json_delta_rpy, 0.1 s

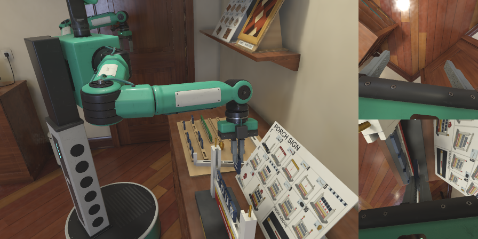R 154 -788 263, -14 -20 -97, 82 -58 0, 7. L 477 375 434, 0 0 -100, 0 100 0, 110. Base. Camera -369 -1130 705, 58 68 -44, 74 -67 -5

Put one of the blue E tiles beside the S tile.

{"right": {"position": {"x": -16.7, "y": -15.8, "z": 1.6}, "grip": 0.00}}
